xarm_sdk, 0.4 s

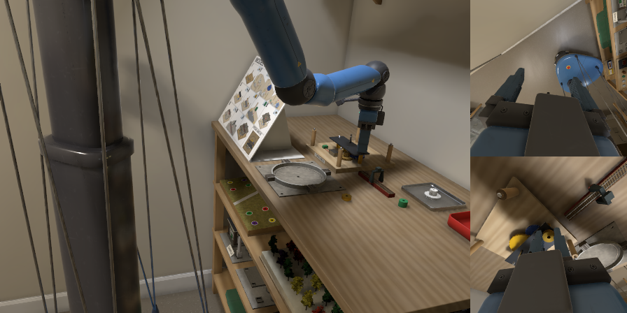R 528 -468 932, 0 0 -100, -100 -10 0, 23. L 338 416 974, 0 0 -100, 0 -100 0, 94. Base. Camera -678 -551 1367, 85 36 -39, 40 -92 4
right.set_servo_cartesian([527.8, -467.8, 932.4, -180.0, -0.2, -84.4])
right.set_gripper_position(211)
left.set_servo_cartesian([337.9, 416.2, 974.2, -179.9, 0.0, 0.0])
left.set_gripper_position(850)
base.move(0.0, 0.0, 0.0)

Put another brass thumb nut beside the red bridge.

right.set_servo_cartesian([527.6, -468.6, 932.0, -180.2, 0.0, -35.2])
right.set_gripper_position(2)
left.set_servo_cartesian([337.8, 416.3, 974.1, -179.9, 0.0, 0.0])
base.move(-0.1, 0.0, 0.0)
